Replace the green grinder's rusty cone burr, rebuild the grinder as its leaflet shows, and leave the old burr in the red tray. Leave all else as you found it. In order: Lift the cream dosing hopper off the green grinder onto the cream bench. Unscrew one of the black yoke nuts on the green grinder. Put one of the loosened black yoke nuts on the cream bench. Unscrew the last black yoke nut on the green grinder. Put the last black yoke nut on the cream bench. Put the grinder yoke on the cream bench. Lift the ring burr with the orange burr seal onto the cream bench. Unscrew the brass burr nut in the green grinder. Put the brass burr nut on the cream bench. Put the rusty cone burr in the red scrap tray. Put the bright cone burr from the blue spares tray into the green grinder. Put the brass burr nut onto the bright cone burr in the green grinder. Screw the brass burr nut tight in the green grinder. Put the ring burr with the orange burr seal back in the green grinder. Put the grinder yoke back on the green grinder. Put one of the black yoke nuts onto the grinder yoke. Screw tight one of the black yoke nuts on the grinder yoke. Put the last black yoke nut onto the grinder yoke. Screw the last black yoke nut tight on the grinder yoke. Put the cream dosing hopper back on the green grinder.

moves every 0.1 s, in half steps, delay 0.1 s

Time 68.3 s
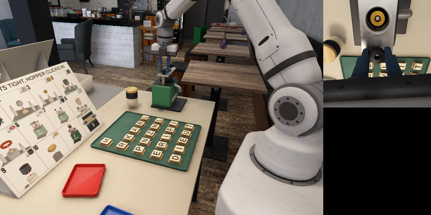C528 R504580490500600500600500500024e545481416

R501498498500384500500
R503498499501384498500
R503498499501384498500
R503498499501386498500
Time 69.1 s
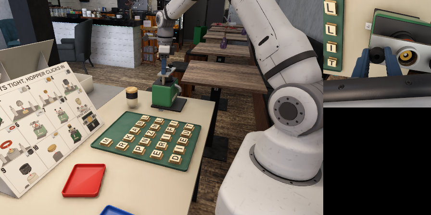C528 R504580490499600499482501598024e545481416

R502498501503384499500
R502498501503384499500
R502498501503386499500
R502498501503386499500
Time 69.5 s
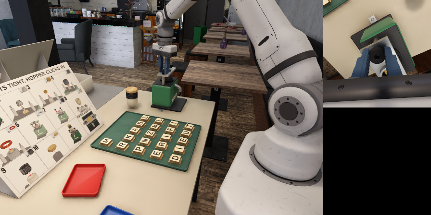C528 R504580490500600499413500550024e545481416

R502498501500384500500
R502498501500394500500
R502498501500438500500
R502498501500480500500
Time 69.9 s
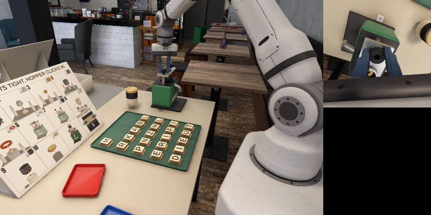C528 R504580490500600499404500473024e545481416

hold
hold
R502500501500502500515
R502500501500502500507
hold
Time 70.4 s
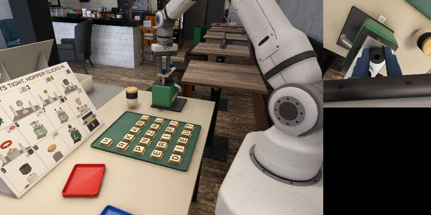C528 R504580490500600499405500470024e545481416

hold
R498498499500510500500
R498498499500552500500
R500500500500596500500
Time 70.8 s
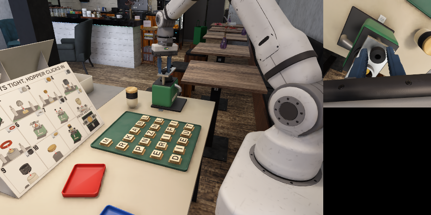C528 R504580490500600499402500478031e545481416

R501500498500614500500
R501500498500614500500
R500498500500614500500
R500500500500616500500
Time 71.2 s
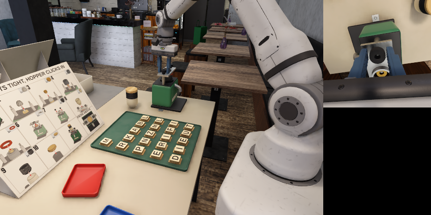C528 R504580490500600500419500558031e545481416

R500500500500616500500
R500500500500616500500
R500500500500616500500
R500500500499614502500
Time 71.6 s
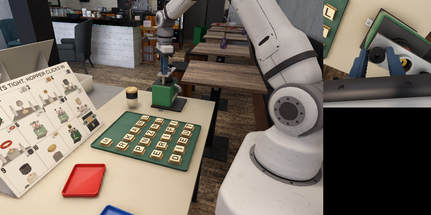C528 R504580490500600500493500600031e545481416

R500498500499614502500
R502498501500616500500
R500500500500616500500
R501500498500616500500
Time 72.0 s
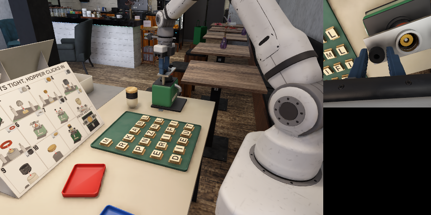C528 R504580490500600500572500570031e545481416

R501500498500614500500
R500500500499614502500
R500500500499616502500
R502498501500616500500
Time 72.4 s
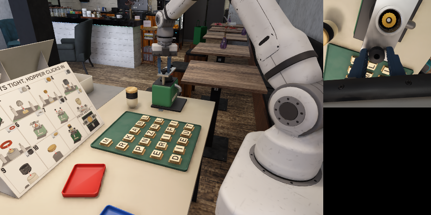C528 R504580490500600500599500490031e545481416

R500498500500616500500
R500500500500616500500
R500500500500614500500
R500500500502614501500
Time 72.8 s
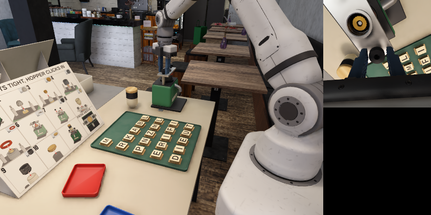C528 R504580490501600500556500417031e545481416

R500500500502616501500
R501498498499616502500
R500500500499614502500
R500500500500604500483
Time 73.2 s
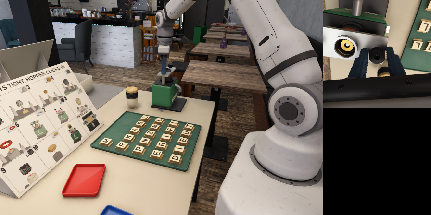C528 R504580490500600500472500404031e545481416

R500500500500562500500
R500498500500520500500
hold
hold
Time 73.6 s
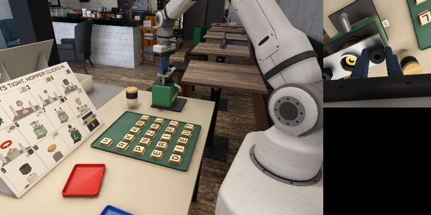C528 R504580490500600500438500421025e545481416

hold
R502498501500490500500
R502498501500448500500
R502498501500404500500
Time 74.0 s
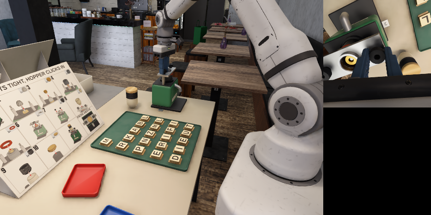C528 R504580490500600500452500412025e545481416

R500498500500386500500
R500498500500384500500
R500498500500384500500
R500498500501386498500
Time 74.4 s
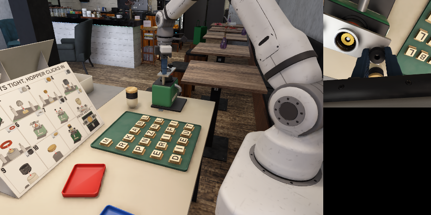C528 R504580490500600500536500407025e545481416

R500498500503386499500
R500498500500384500500
R500498500500384500500
R501498498500384500500
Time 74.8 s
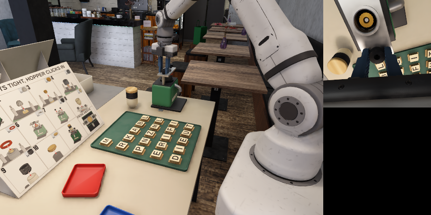C528 R504580490500600500595500467025e545481416

R501498498500384500500
R501498498500384500500
R501498498501384498500
R503498499501386498500
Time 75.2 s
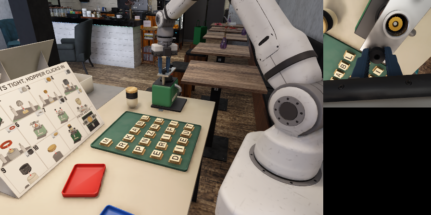C528 R504580490500600500585500552025e545481416

R503498499501386498500
R503498499503384499500
R503498499503384499500
R503498499501384498500
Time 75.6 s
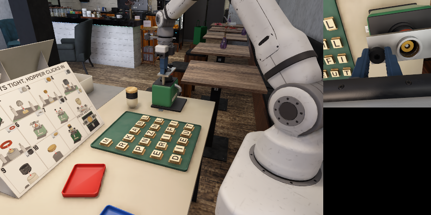C528 R504580490500600500515500599025e545481416

R503498499501384498500
R503498499503384499500
R502498501503386499500
R502498501503386499500
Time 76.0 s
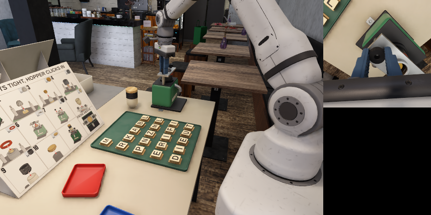C528 R504580490500600499434500575025e545481416

R502498501503384499500
R502498501502384501500
R502498501500384500500
R502498501502396501500
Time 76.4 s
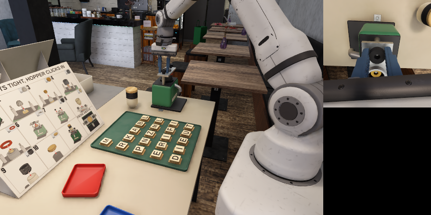C528 R504580490500600499400500497025e545481416

R502498501502438501500
hold
R502498501500496500500
hold
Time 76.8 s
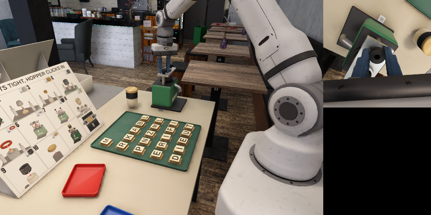C528 R504580490500600499405500470025e545481416

hold
R502498501500502500514
R502498501500502500507
hold
hold
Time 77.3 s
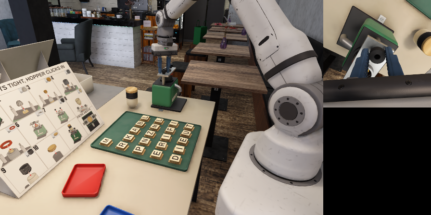C528 R504579490500600500405500470033e545481416

R498500499500512500500
R498500499500554500500
R501500498500594500500
R501500498500612500500
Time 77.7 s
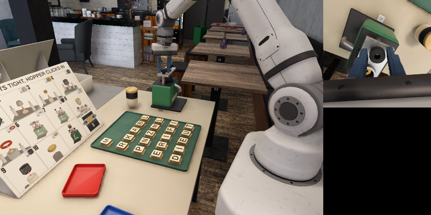C528 R504579490500600500400500497032e545481416

R500500500500614500500
R500500500500614500500
R500500500500616500500
R500498500500616500500
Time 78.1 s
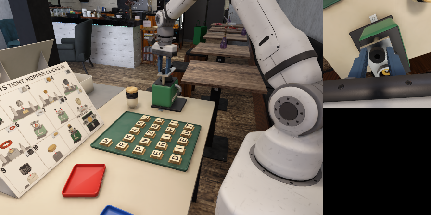C528 R504580490500600500433500574032e545481416

R500498500499616502500
R500500500499616502500
R503500499500614500500
R501500498500614500500
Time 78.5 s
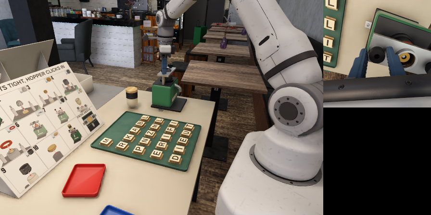C528 R504579490500600500515500599032e545481416

R500500500500616500500
R500500500499616502500
R500500500499616502500
R500498500500616500500
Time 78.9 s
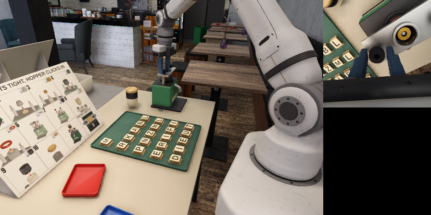C528 R504580490500600500585500552032e545481416

R500498500500614500500
R500500500499614502500
R500500500499616502500
R500500500500616500500
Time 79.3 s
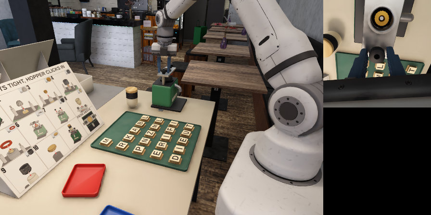C528 R504579490500600500595500468032e545481416

R500500500500614500500
R500500500500614500500
R503498499499616502500
R501498498499616502500
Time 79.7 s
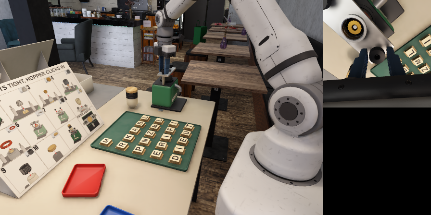C528 R504580490500600500537500407032e545481416

R500500500500616500500
R500500500500616500500
R500500500500604500483
R500498500500562500500
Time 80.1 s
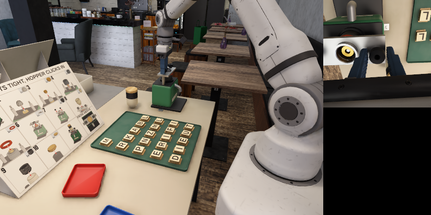C528 R504580490500600500453500412032e545481416

hold
hold
R500500500502488501500
R500500500502446501500
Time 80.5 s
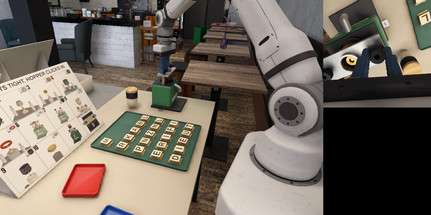C528 R504579490500600500439500421025e545481416

R500500500500406500500
R500500500501388498500
R500500500501384498500
R500500500501384498500
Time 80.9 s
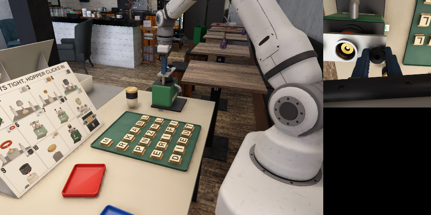C528 R504579490500600500504500400025e545481416

R500500500501386498500
R500498500500386500500
R501498498500384500500
R501498498503384499500
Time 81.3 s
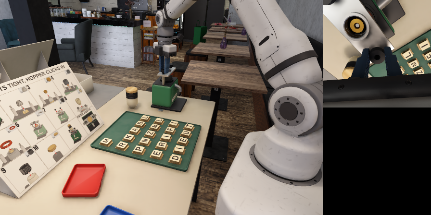C528 R504579490500600500579500439025e545481416

R501498498500384500500
R501498498500384500500
R501498498500384500500
R501498498501386498500
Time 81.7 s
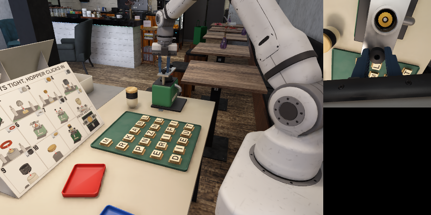C528 R504579490500600500598500522025e545481416

R501498498501386498500
R503498499501384498500
R503498499501384498500
R503498499501384498500
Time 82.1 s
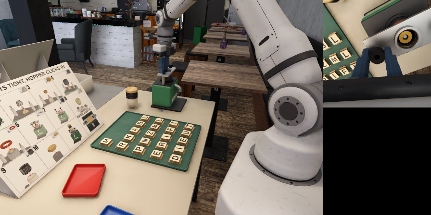C528 R503579490500600500546500589025e545481416

R503498499501384498500
R503498499501386498500
R503498499503386499500
R504498500503384499500
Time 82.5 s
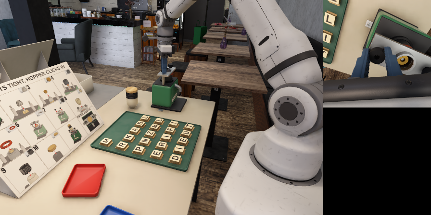C528 R503579490500600499462501592025e545481416

R504498502503384499500
R502498501503384499500
R502498501501384498500
R502498501500386500500
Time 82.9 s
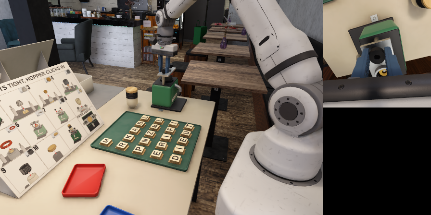C528 R504579490500600500404500529025e545481416

R502498501500396500500
R502494501500438500500
R500494500500480500500
R500496500
